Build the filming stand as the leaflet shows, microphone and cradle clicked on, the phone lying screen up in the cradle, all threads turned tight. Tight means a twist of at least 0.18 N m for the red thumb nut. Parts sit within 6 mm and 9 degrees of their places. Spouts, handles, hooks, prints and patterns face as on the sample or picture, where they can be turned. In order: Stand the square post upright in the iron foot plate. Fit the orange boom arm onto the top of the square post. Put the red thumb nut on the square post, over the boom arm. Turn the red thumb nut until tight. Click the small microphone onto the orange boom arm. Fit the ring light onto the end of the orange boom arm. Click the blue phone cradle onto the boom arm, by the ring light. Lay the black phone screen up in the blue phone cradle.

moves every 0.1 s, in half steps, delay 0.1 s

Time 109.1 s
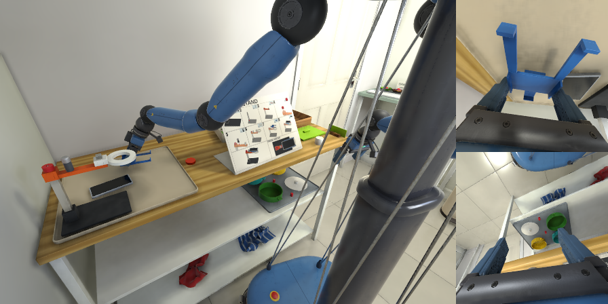C529 R628625450490594534404500472094e663559356 L386616448446582483530500405080e486561415

L507414450502496499500
L509418438502496499500
L509420430501494496500
L511422428501492496500
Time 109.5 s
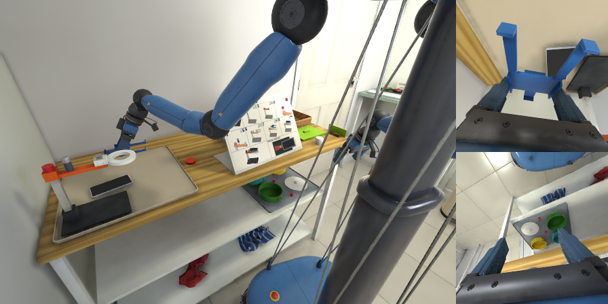C529 R628625449490594534404500472094e663559356 L388600437447583483532501405080e488565410

L511424428501492498500
L511424428498494499500
L513422429498494499500
L515428423498492499500
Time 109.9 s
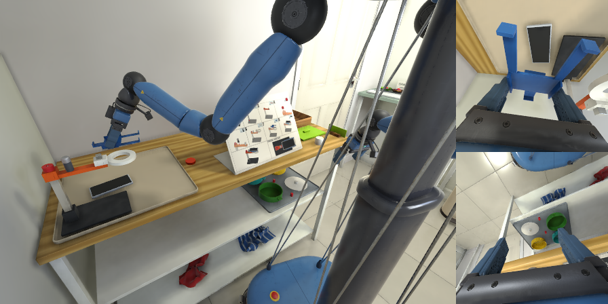C529 R628625449490594534404500472094e663559356 L391581420449584481537501407080e488566403

L516436417498490501500
L518448410495490503500
L518462405495488503500
L516480409497488503500
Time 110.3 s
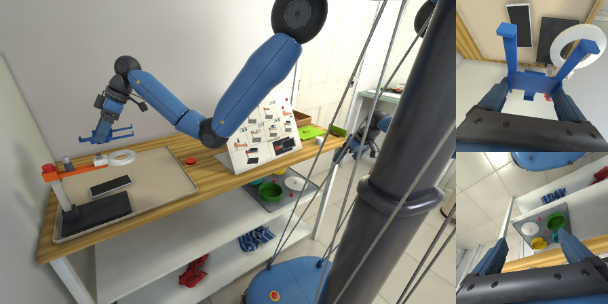C529 R628625449490594534404500472094e663559356 L395570400449583475544500410080e488568397

L515494421497490503500
L512508447497494503500
L507514473499496502500
L502510492
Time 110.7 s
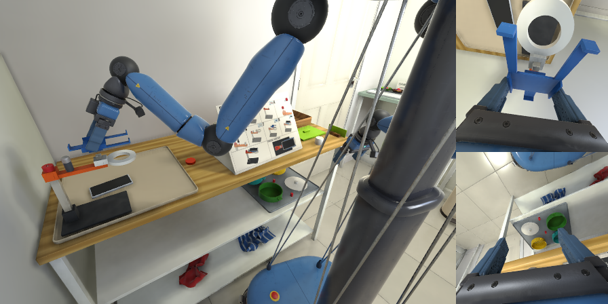C529 R628625449490594534404500472094e663559356 L398571388449581472548500412080e491570392

hold
L500500500
hold
L500500500
L499506502
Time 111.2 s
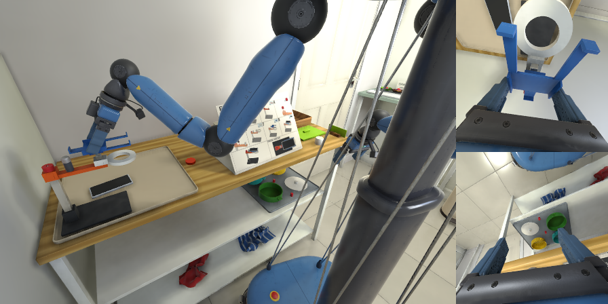C529 R628625449490594534404500472094e663559356 L398571388449581472548500413080e491570392

L501514502
L501516502
L501516502
L500516500
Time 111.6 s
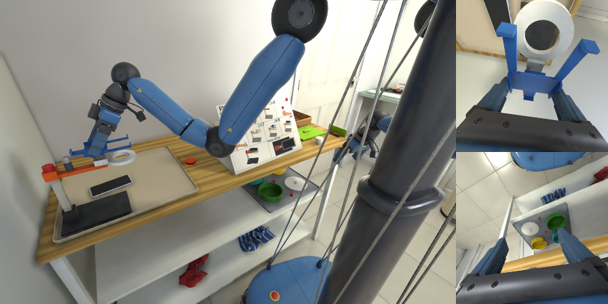C529 R628625449490594534404500472094e663559356 L398574388449581472548500413080e493571392

L501516498
L501516498499500502500
L500516500
L498518499498500501500
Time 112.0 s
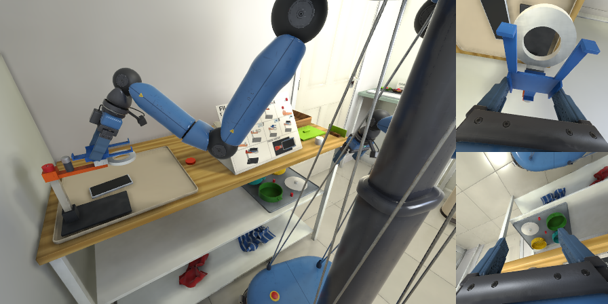C529 R628625449490594534404500472094e663558356 L398577388448581472548500412080e495572392

L496524499498500501500
L494530498
L493534496498500499500
hold
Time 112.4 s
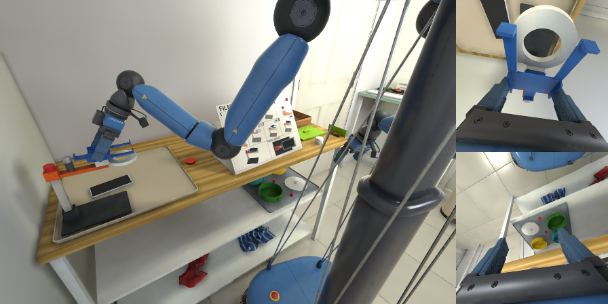C529 R629625449489594534404500472094e663558356 L398578389447580471548500413080e496573392

hold
L491532495
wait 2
L491526495
L491520495
L493512496501500496500
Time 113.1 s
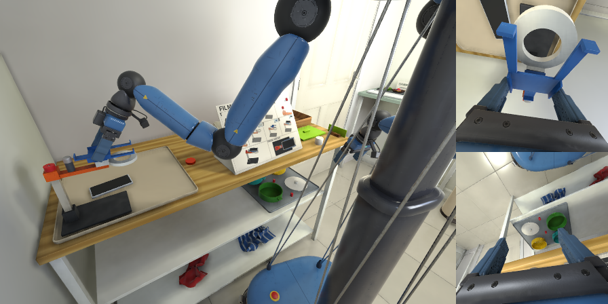C529 R628626450489594534404500472094e663559356 L399578389447580471548500412080e496573392

L495504496
L496498499
L498494499501500498500
L498494499
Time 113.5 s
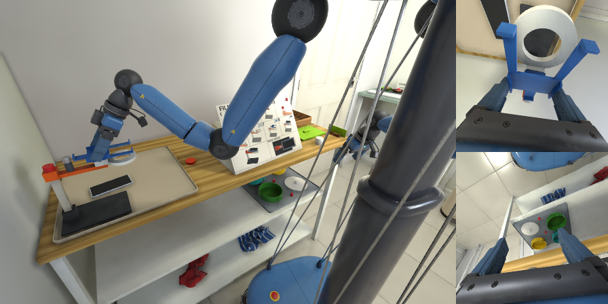C529 R628625449490594534404500471094e663559356 L398578388448581472548500413080e495573392

L500494500
hold
hold
L502496501500498500510
L502496501500500500509
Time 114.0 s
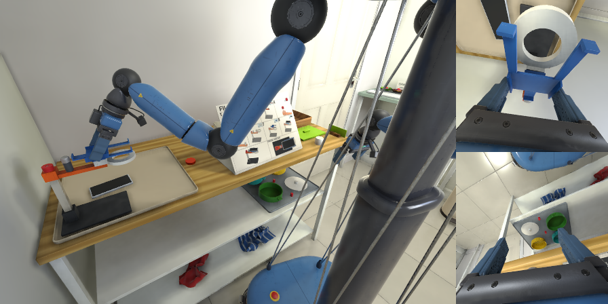C529 R627625449490594534404500471094e663559356 L397577388449581472549500413080e494572392

hold
hold
hold
hold
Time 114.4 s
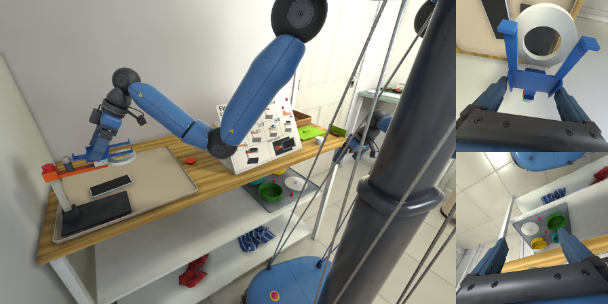C529 R628625449490594534404500472094e663559356 L398577388449581472548500412089e494572392

L502496501
L505486504
L508470517498498499500
L507454535
